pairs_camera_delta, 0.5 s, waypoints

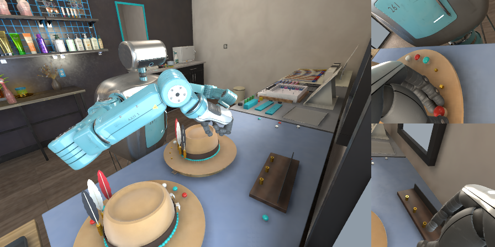R 94 29 518, 8 63 77, 100 -3 -8, 9, tips 16 30 124, 16 64 125, 7 44 74. L 136 47 962, 6 90 44, 96 -18 23, 15, tips 15 -32 124, 24 -61 125, 7 -62 125. Base. Camera 1320, -6 -90 -44

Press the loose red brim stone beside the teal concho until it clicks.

R: position x=+0 y=+0 z=+0 grip=+1 thumb thumb_x=+0 thumb_y=+1 thumb_z=+0 index index_x=+0 index_y=+0 index_z=+0 middle middle_x=+0 middle_y=+0 middle_z=+0 | L: position x=-1 y=-9 z=-5 grip=+3 thumb thumb_x=+0 thumb_y=+1 thumb_z=+0 index index_x=+0 index_y=-1 index_z=+0 middle middle_x=+0 middle_y=-1 middle_z=+0 | base forward=+0 left=+0 turn_left=+0.0
